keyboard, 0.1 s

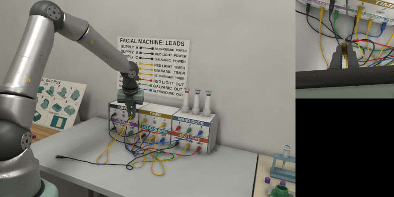R -57 348 1069, 5 94 33, 99 0 -14, 10. Base. Camera 509, 1 25 97, 100 -4 0

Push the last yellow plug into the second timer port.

> d22 f5 w4 e4 x10
